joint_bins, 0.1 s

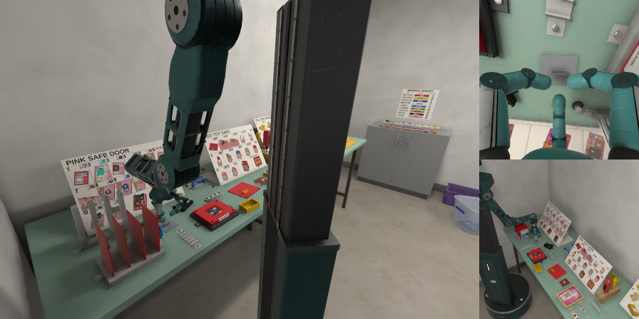R joints 47 16 68 -37 -99 -70, 275 -308 44, 0 0 -100, 93 37 0, 25, tips 0 -21 137, 18 10 136, -18 10 136. Torso joints 822. Base. Camera 59 439 559, -9 -93 -35, -100 9 1

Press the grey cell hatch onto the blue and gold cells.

128 128 127 128 128 128 42 128 128 128 128 128 128 128 128 128 128 128 128 128
